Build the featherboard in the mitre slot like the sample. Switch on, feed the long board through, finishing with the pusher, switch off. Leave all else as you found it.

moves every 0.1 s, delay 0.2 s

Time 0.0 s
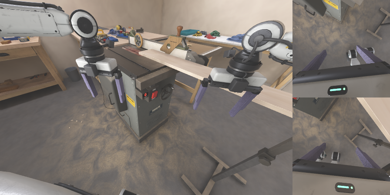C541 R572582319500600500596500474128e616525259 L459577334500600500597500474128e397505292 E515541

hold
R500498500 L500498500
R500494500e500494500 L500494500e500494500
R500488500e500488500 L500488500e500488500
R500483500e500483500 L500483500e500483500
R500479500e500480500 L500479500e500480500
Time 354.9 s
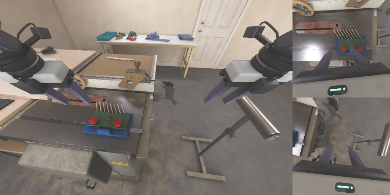C544 R568571315499595531600501500060e629540265 L438571315500595531600500500073e374533262 E500544

R498499498 B468499544
L499499497 B460498556
B455498564
R500499500 L499500499 B452497570
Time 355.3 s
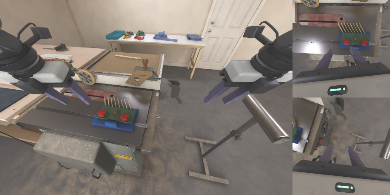C544 R568571315499595531600501501060e629540265 L438571315500595531600500500073e374533261 E500544

B450496572
R500500500 B450496571
B453497567
B458498561
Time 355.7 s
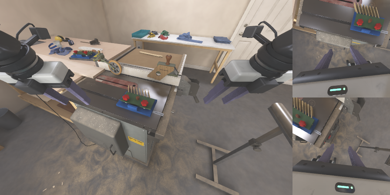C544 R567571315499595531600501500060e628540266 L437572315500595531600499500073e373533255 E500544

B465498551
B473499539
R502501501 L502500502 B483499525
B493500511
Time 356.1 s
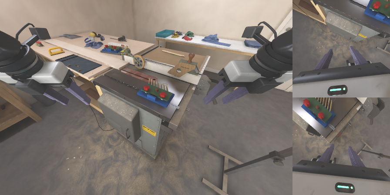C544 R567571315500595531600500500060e629540266 L437572315501595531600499500073e374533261 E500544

R502501501 B501500506
L501501502 B505500512
B507500524
R498499500 L499500499 B509501535
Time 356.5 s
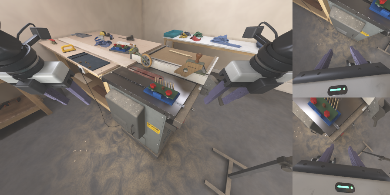C544 R568571315499595531600501500060e629540266 L438571315500595531600500500073e374533262 E500544

B512501544
R499500501 B514501553
L499500501 B516501560
L499500500 B518501567
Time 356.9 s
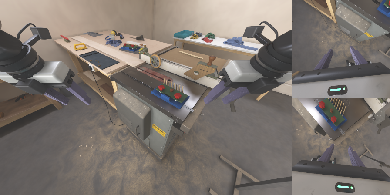C544 R568571315499595531600501501060e629540266 L438571315500595531600500500073e374533262 E500544

R499500500 B520501572
B521501575
B521502577
B521502579
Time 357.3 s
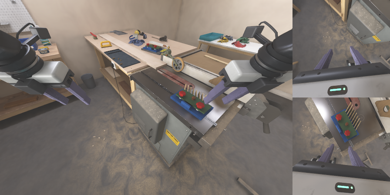C544 R568571315499595531600501501060e627540271 L437571315500595531600500500073e373533259 E500544

B521502578
B521501576
R500500500 B520501573
B519501568
